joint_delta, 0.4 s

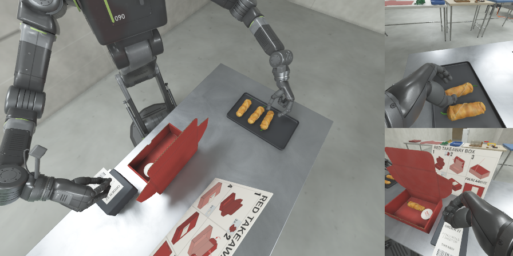R joints 34 41 -10 71 85 -81 -14, 510 -320 172, -22 53 -82, 92 39 0, 0, tips 15 41 124, 24 50 125, 6 50 125, -10 41 61, -22 40 55. L joints 30 57 -40 72 77 -34 36, 545 412 65, 17 -55 -82, -90 -43 11, 39, tips 15 -20 125, 23 -74 125, 6 -74 126, -10 -41 66, -21 -39 59. Torso joints 383. Base. Camera 754 -154 747, -42 25 -87, 51 86 0

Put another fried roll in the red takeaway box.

R500500500499500500500500t500504498i499498499m500498499r500500501l500500500 L502498501494508498486504t500502499i500498500m500498499r500500500l500500500
